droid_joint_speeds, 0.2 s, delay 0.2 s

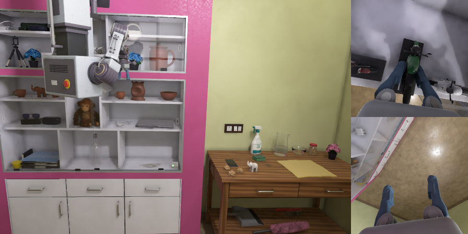R joints 152 -5 48 89 40 -63 9, 368 -16 704, 0 0 -100, 0 -100 0, 72. L joints 157 12 -53 50 -50 -64 39, 430 494 909, 47 33 -82, 58 -82 0, 15. Torso joints 829. Base. Camera -821 -1188 790, 83 52 -21, 54 -84 3

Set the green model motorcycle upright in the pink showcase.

[0.00, 0.00, 0.00, 0.00, 0.00, 0.00, 0.00, 0.00, 0.00, 0.00, 0.00, 0.00, 0.01, 0.00, 0.00, 1.00, 0.000, 0.000, 0.000, 0.00]
